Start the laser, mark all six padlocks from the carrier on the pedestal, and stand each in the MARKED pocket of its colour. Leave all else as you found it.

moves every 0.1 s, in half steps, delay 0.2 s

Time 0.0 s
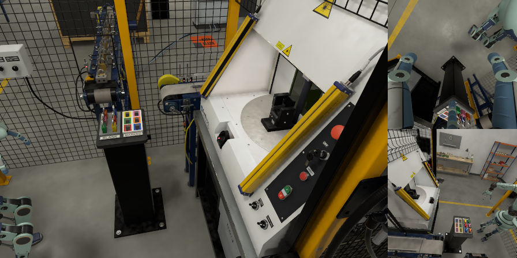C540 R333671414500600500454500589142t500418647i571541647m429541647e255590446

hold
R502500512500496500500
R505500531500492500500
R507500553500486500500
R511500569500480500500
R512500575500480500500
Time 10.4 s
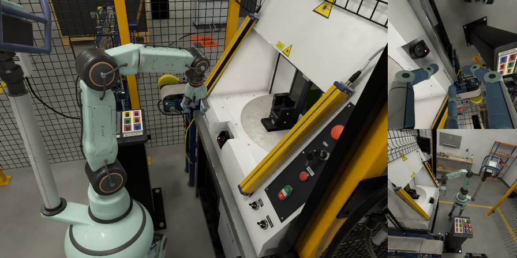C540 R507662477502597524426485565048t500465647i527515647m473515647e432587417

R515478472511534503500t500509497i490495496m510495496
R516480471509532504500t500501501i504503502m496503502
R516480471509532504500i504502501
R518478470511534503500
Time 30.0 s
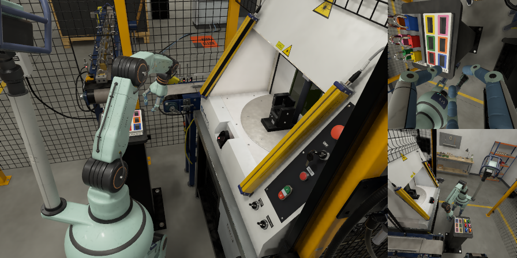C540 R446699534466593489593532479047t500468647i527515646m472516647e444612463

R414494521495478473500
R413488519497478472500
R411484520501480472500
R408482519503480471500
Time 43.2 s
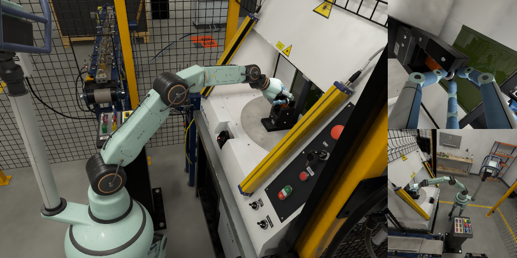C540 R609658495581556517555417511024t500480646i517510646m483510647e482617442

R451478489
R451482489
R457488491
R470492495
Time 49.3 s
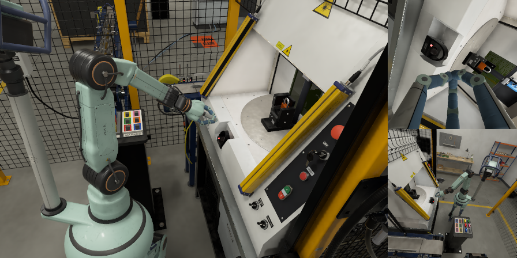C540 R526682477578561516559421512000t500493644i507500645m497503644e432587419

R522564504498500505500t500498500i499500499m499499500
R534556505t500498501i500501500m498500500
R537544505501500502500t500499500
R537538505
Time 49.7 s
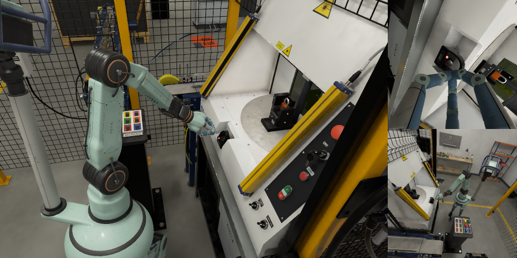C540 R530696477575564515563423513001t500489644i508501645m495503645e441591428

R531530506t500506497i492496495m507496495
R525524505t500518489i478488482m522487482
R518516504t500521486i473485476m526485476
R513512502t500514491i481490485m518489485
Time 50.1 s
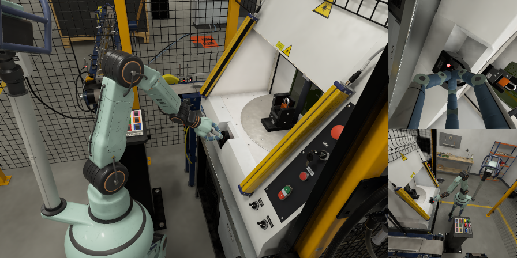C540 R537703478575565515563424513000t500491644i507500644m496502643e449595435

R505506502t500507496i488495492m509494493
R500500500t500509496i486494491m511493492
R490490498t500520487i472486476m525485477
R478476496t500527480i465482465m532481466
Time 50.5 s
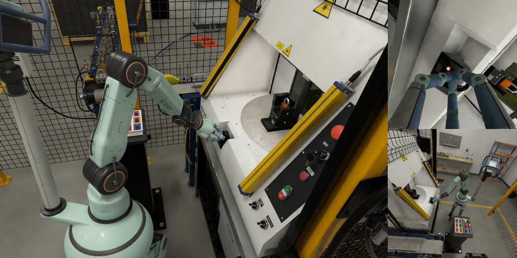C540 R538705479575564515563423513000t500492643i507500644m496503643e450596436

R466460495501500497500t500527480
R460446494500500496500t500527480i465483466m532480467
R458436493500500496500i464483466
R460430494502500495500
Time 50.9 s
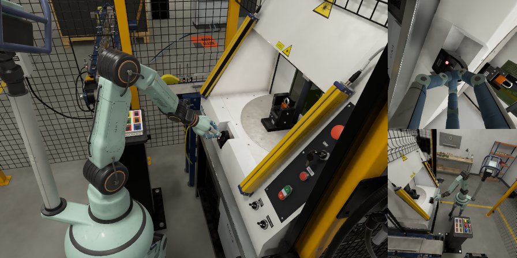C540 R532696477576563515562422513000t500493643i507499643m498503642e442592429

R474424498501500493500t500527480
R493420504502500490500t500525482i466485468m529481469
R515422508502500490500t500520487i471488476m524484477
R532428510502500490500t500514491i478492484m517488485
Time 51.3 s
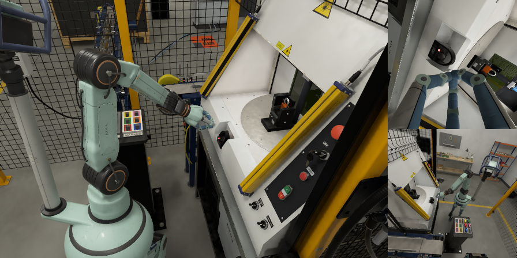C540 R526679477580558516557419512000t500493643i507499644m498503643e431587418

R541434513503500489500t500508496i485496492m510492492
R538442512503500489500t500502499i493500497m502496498
R528458510501500493500t500498501i498503501m497499501
R519472506500500496500t500498500i498502500
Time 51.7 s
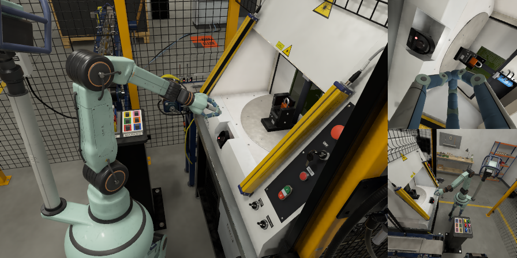C540 R534665479584552517551415510000t500491644i508500645m496503644e429587416

R511486503501500497500
Ri498501499
Rt500513493i484492488m515491488
Rt500524484i471485473m528484473
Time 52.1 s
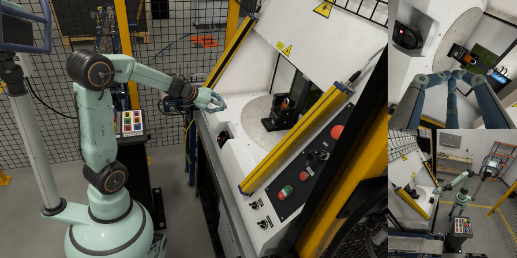C540 R537661480585550517549414510001t500489645i508502646m494503645e430587416

Rt500525483i470484471m529483471
Rt500518489i477488480m522487480
Rt500511493i484492488m514490488
Rt500505497i492496494m507494494
Rt500498501i500501500m499499500
Rt500497501i502501501m497500501
hold
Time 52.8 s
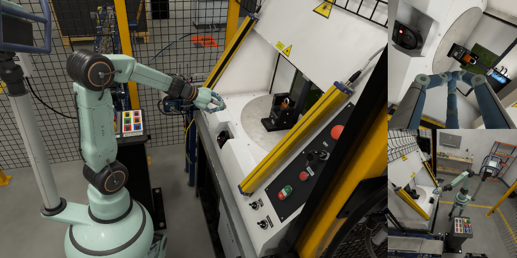C540 R536661480585550517549414510000t500491643i507502644m495502643e430587416

hold
Rt500511495i486493491m513492491
Rt500523485i472485476m527485476
Rt500527481i468483469m532482469
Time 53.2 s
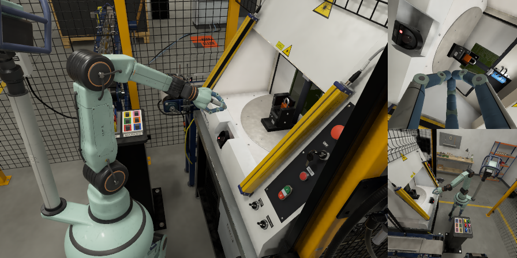C540 R536661480585550517549414510000t500490644i507502644m493501644e430587416

Rt500520487i476486478m525486478
Rt500513492i483490486m518490486
Rt500507496i490494493m511495493
Rt500501499i498498499m503500499
Rt500497501i503501502m499503502
Ri502501501m499502501
hold
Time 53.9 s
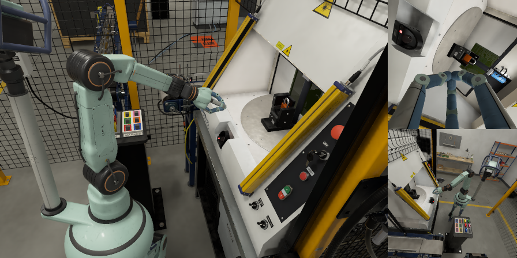C540 R536661480585550517549414510000t500490644i507502644m494502644e430587416

Rt500511495i487493491m513493491
Rt500523486i473485476m526485476
Rt500527481i469483468m531483469
Rt500519486i476486477m524487478
Rt500513491i482491486m516490486
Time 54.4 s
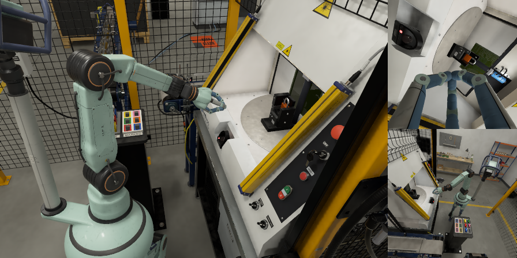C540 R536661480585550517549414510000t500492643i506501643m496502642e430587416

Rt500506496i490495493m509494493
Rt500500499i497499499m501498499
Rt500496501i502502502m496501502
Ri502502501
Rt500499501
Rt500511495i487493491m513493491
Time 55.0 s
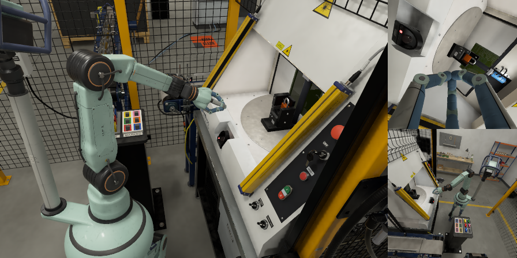C540 R536661480585550517549414510002t500489644i508502644m493503644e430587416

Rt500523486i473485477m527485477
Rt500527480i468482468m532482467
Rt500520486i475486477m525486477
Rt500514491i482490485m518489485
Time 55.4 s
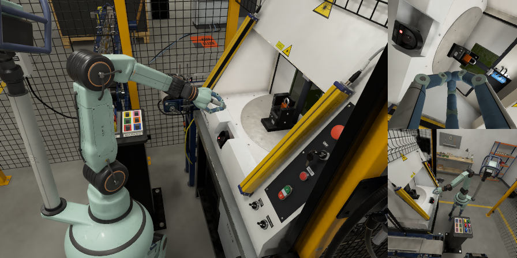C540 R536661480585550517549414510000t500491643i506501643m495501642e430587416

Rt500508495i489494492m511493492
Rt500502499i496499498m503497498
Rt500497501i503502502m497502502
Rt500497501
Rm498501501
Rt500506497i493497496m507496496
Rt500519490i477488483m522487483
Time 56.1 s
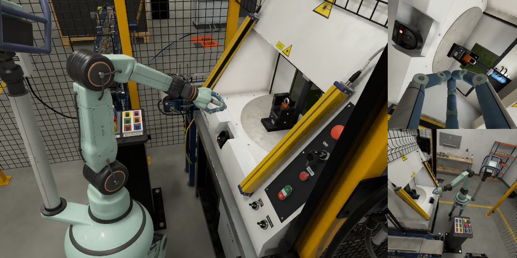C540 R536661480585550517549414510003t500488644i509502644m492503644e430587416

Rt500528481i467482468m532482468
Rt500522485i473485475m527485475
Rt500515490i480489483m520489483
Rt500509494i486494490m513493490
Rt500503498i494498497m506497497
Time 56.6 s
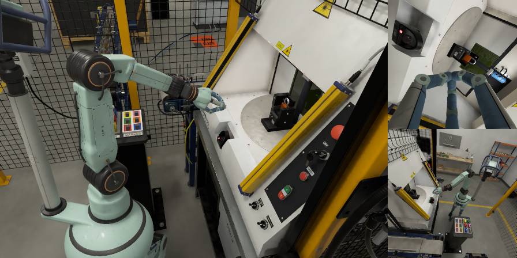C540 R536661480585550517549414510000t500492643i506501643m495502643e430587416

Rt500496501i502503502m498502502
Rm498501502
Ri501502501
Rt500508496i491495493m509495493
Rt500521488i476486479m524486478
Rt500528481i468482467m532482466
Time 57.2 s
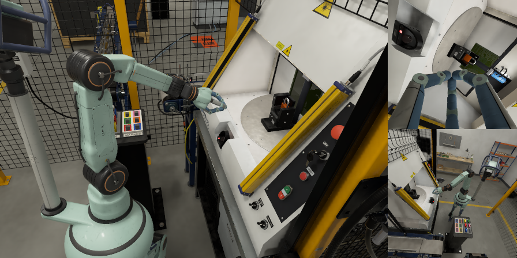C540 R536661480585550517549414510003t500488644i508503645m493503645e430587416

Rt500520487i475486478m525486477
Rt500513492i482490486m518490485
Rt500507496i489493493m511494492
Rt500501499i497498498m504498498
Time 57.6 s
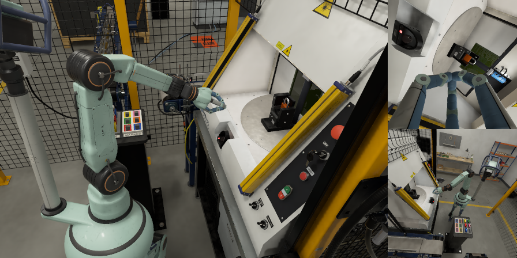C540 R536661480585550517549414510000t500492643i506502643m495502643e430587416

Rt500495502i504501502m497502502
hold
Rm498501501
Rt500508496i490495494m510494494
Rt500521488i475486480m525486480
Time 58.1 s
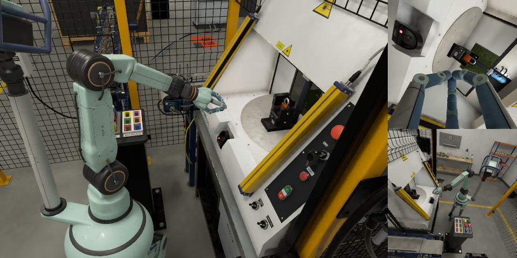C540 R536661480585550517549414510004t500488645i509503644m492504644e430587416

Rt500529479i467482466m533481465
Rt500523483i471485472m528484472
Rt500517488i478488481m522487480
Rt500511493i485492488m515491488
Rt500504497i492495495m507495495
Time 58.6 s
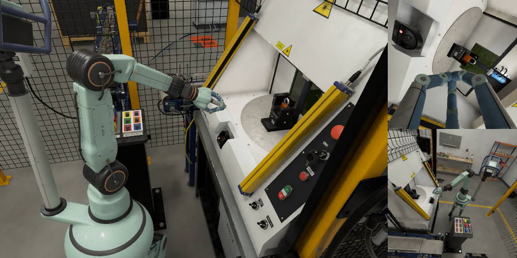C540 R536661480585550517549414510000t500492643i506501642m496502643e430587416

Rt500498500i500500501m499499500
Rt500496501i503502502m496501502
hold
Rt500502500i498499499m502499499
R497498495500502500500t500516492i481490486m519490486
R493498490501504502500t500527482i469483470m531483470
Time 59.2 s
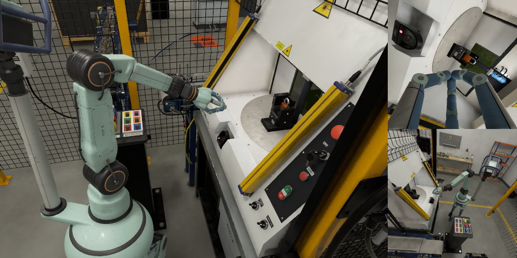C540 R536661480585550517549414510004t500488644i509502644m492502644e430587416

R484500479502506504500
R475500466501512506500t500517488i477488481m522488481
R464498449501518511500t500511493i484492489m515492489
R454498434503522514500t500505497i491497495m508496495
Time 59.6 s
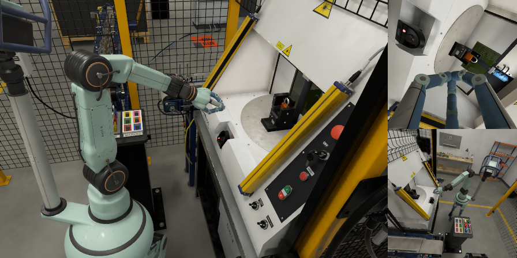C540 R534661476584552515551414507000t500492643i506500642m496501642e427586413

R451500424504526516500t500499500i499501500m501500500
R448504419503530519500t500496501i503503502m497502502
R453508419504530520500t500497501
R456512421504530520500t500499500i499500500m501500500
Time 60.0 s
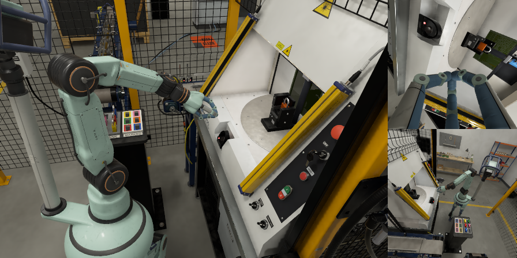C540 R524661461580560502560420496000t500490643i507502643m494502643e418586403

R463518427504530520500t500514492i482490487m517490487
R471524427505532522500t500526484i469483472m530483472
R478528432507532521500t500527481i468483467m532482467
R484532440508530520500t500520487i475486477m525486477
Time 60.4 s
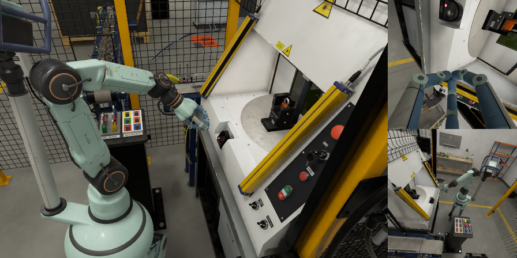C540 R514665444569572488569431478000t500491642i506501643m495501643e410587398

R488534447511528521500t500513491i481489484m519489484
R491536453511528521500t500507495i488493491m511493491
R491536457513528520500t500501499i496497497m504497497
R491536462515528519500t500496502i503502502m496501502
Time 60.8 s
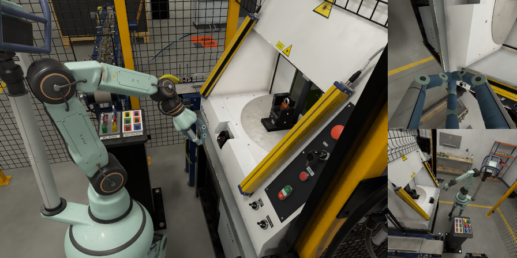C540 R510672431553583481572444458000t500492642i506501643m496502642e409587403

R491534466517528518500
R490532472518526517500
R490528476520524517500t500508496i490495494m510494494
R492526480520524517500t500521488i475486480m525486480
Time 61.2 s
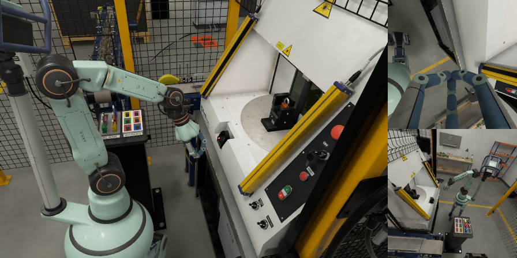C540 R508680423536591482568461438003t500488644i509502644m492502644e411587408

R493522486521524514500t500528480i468482467m533482467
R493518488524524512500t500521486i475486477m526486476
R494514489526524511500t500514491i482490485m519490485
R496510493525524509500t500508495i489494492m512494492
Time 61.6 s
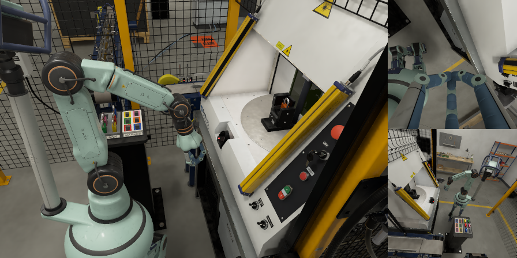C540 R505686419523597492558480421000t500492643i505501642m495501643e414587412

R498504496526524507500t500501499i497498498m504499498
R501500497528522506500t500496501i503501502m498503502
R503496496529522503500
R504492495528522501500
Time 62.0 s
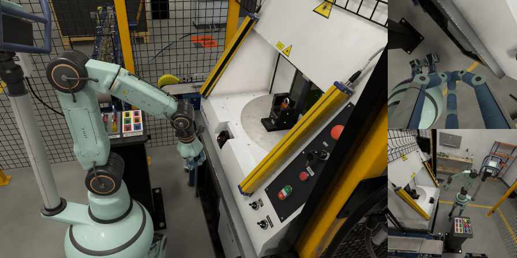C540 R504688418517598509543501410000t500490643i507501643m494502643e417587415

R509486495528522497500t500508496i490495493m510495493
R511482494528522497500t500521488i475487479m525486479
R512478489528522494500t500528481i467482467m532482467
R514476488528522492500t500520487i474486477m525485477
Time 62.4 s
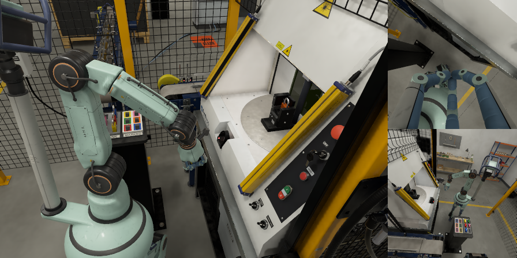C540 R506685418520594527528521406000t500490643i507501643m495502643e418587417

R517472484527522490500t500513492i481490485m518489485
R519468481526522489500t500507496i488494492m510493492
R523464474524524485500t500501499i495499498m503497498
R524462469523524483500t500496502i502502502m496501502
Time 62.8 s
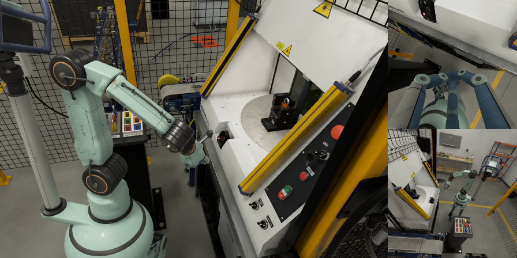C540 R510679415531585542514540409000t500492643i507500643m496502643e418588419

R525462466523522483500
R530462462520522483500t500498501
R533462455519524481500t500508496i489495494m510494494
R537464451518526479500t500521487i475487479m525486479
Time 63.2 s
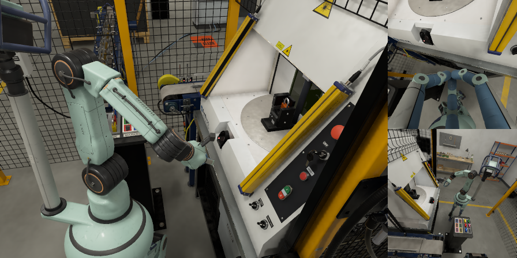C540 R516670409549572549504554416003t500488645i509502645m493503644e420588420

R544468447516526478500t500528479i467483466m532481466
R552470445514526479500t500521486i474486476m525485476
R558476442514526479500t500514491i481490485m518489485
R564482441513528477500t500508496i488494492m511493492
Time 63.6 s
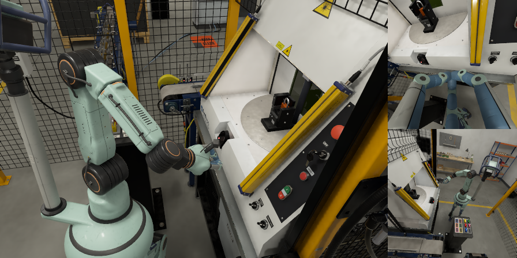C540 R525662398568556547498565424000t500492643i506500643m496502642e425587418

R572486439510528477500t500501499i496499498m503497498
R577488439508526477500t500496502i502502502m497501502
R577492441508526477500t500497501m497500501
R575494445508526480500m498500501
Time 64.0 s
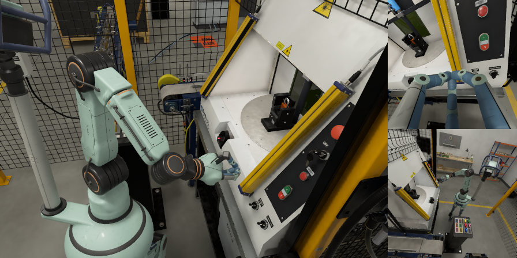C540 R541657384584540536495572431000t500490644i507501643m495502643e436586410

R562496454507522483500t500508496i490495494m510494494
R551498464506518486500t500521487i475487479m525486479
R535500477503512489500t500528480i467482466m532482466
R519500488501506493500t500521486i474486476m526486476
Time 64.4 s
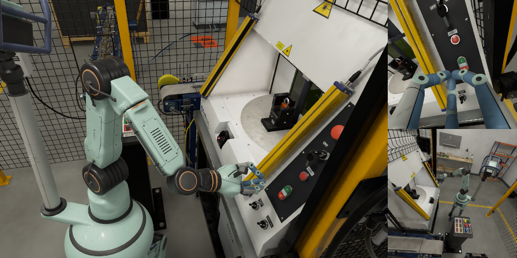C540 R556655372594526523494577437000t500490644i507501644m494501643e446588403

R509500495t500514491i481490485m519490485
R504500500500502500500t500508495i488494492m512494492
Rt500502499i496498498m504498498
Rt500496502i503501502m498502502
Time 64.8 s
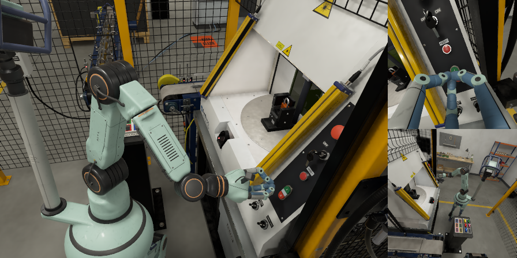C540 R560655370596522519495578438000t500492643i506501643m495501643e448588402

Rt500497501m498502501
hold
Rt500508496i490495493m510495493
Rt500521488i475487479m525486480
Rt500529479i466482465m533481466
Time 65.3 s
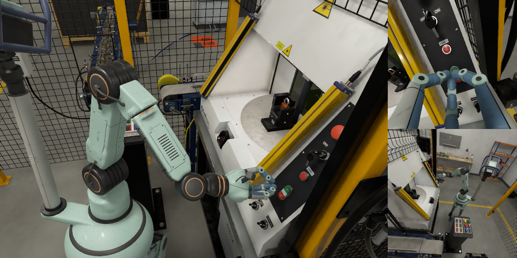C540 R561655370596522519494578438003t500488644i509502645m493503644e448588402

Rt500522485i473485475m526485475
Rt500515490i479489483m519488484
Rt500509494i486493490m512492491
Rt500503498i494497496m504496497
Rt500496501i502502501m496501502
Ri502502501
hold
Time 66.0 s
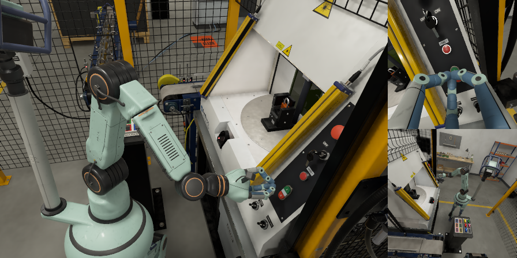C540 R561655370596522519494578438000t500490644i508500643m495502643e448588402

Rt500507497i491496495m508495495
Rt500520489i476487482m523487481
Rt500529480i467482467m533482466
Rt500522485i474486476m526485475
Rt500515490i480490484m519489484
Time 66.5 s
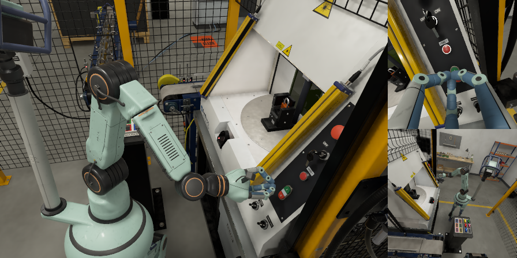C540 R561655370596522519494578438000t500492643i506500642m496501642e448588402

Rt500508494i487494491m512492491
Rt500502498i495499497m504497497
Rt500497501i502503502m497501502
hold
Rt500498501
Rt500507497i492496495m507495495
Rt500519489i477487481m523487481
Rt500528480i468482466m532482465
Rt500521486i475486476m526486475
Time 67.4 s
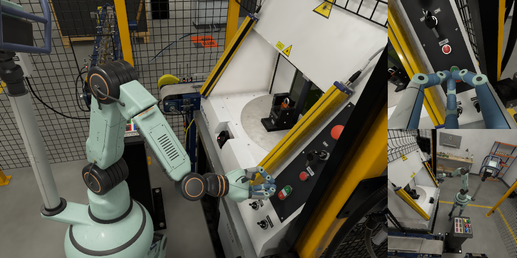C540 R561655370596522519494578438000t500490643i506502643m494501643e448588402

Rt500515491i482490485m519490484
Rt500511493i486492489m516492488
Rt500501497i496497495m505498495
Rt500485501i514507502m487509502
Rt500476503i525514504m475516504
Ri524514505
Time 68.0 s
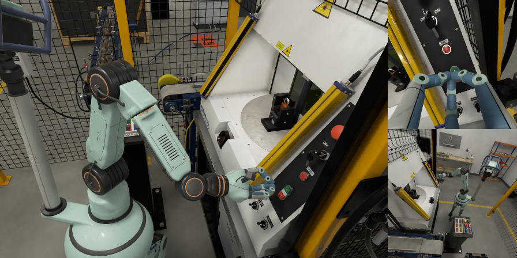C540 R561655370596522519494578438002t500488642i507502641m493502642e448588402

Rt500489502i515509503m485509503
Rt500498501i505503501m495503501
Ri500501501m500500501
Rt500501500i498500500m502499500
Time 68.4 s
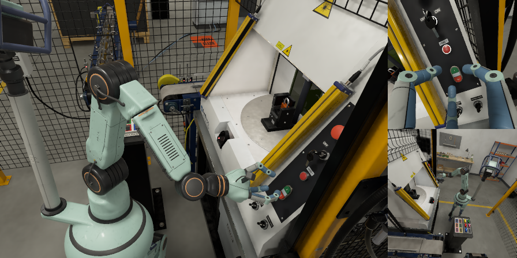C540 R561655370596522519494578438050t500468646i530515647m471516647e448588402

Rt500501500i497500500
Rm502499500
Rt500502501
Ri498500500m502500500
R504498498
R519494497
R536490495
R545494495i499499500m501499500
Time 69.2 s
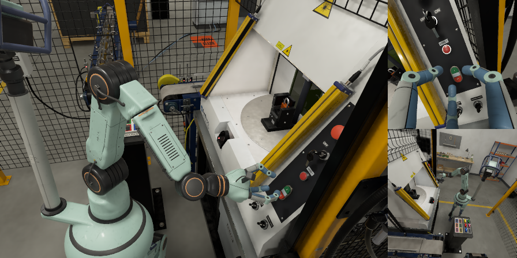C540 R561655369596522519494578438044t500471647i526515647m474515647e449588402

R544500497
R539506502
R531510504
R525512505
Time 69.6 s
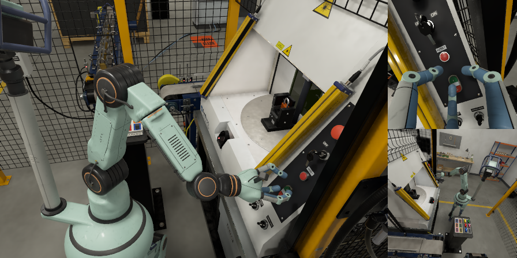C540 R571654369596522519494578438042t500471647i525514647m475515647e455590399

R518510504
R513506502
R508504503
R504504500
